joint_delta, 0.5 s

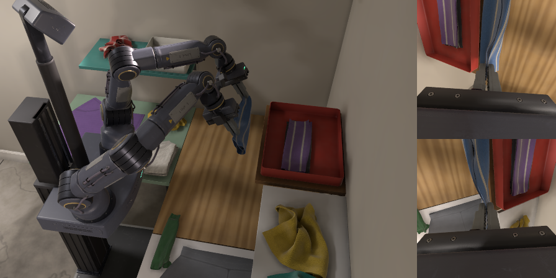R joints -13 46 55 66 -72 86 -28, 561 36 1253, 50 0 -86, 86 -5 50, 3. L joints -59 43 -92 79 -138 -64 56, 572 240 1254, 50 -3 -86, -86 5 -50, 4. Torso joints 595. Base. Camera 647 -918 2154, -13 70 -70, 99 16 -2

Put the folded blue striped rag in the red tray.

R481533489388434462424502 L582522550387552519521501 B500500500
